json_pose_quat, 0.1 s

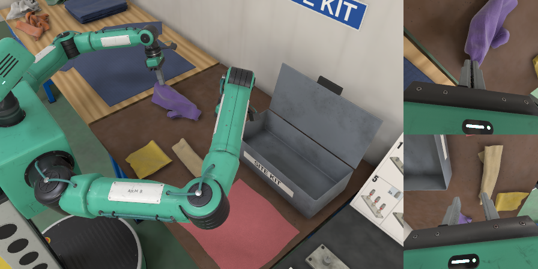R 605 -311 228, -1 21 -98, -99 -16 -2, 40. L 654 168 109, 0 -30 -95, -71 -67 21, 3. Base. Camera 48 -903 1012, 42 56 -71, 78 -62 -2
{"right": {"position": [0.605, -0.311, 0.228], "rotation": [0.075, -0.757, 0.645, 0.071], "gripper": 0.040}, "left": {"position": [0.654, 0.168, 0.109], "rotation": [0.141, 0.913, -0.378, 0.057], "gripper": 0.003}, "base": [0.000, 0.000, 0.000]}

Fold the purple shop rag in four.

{"left": {"position": [0.653, 0.189, 0.089], "rotation": [0.152, 0.894, -0.415, 0.070], "gripper": 0.006}}
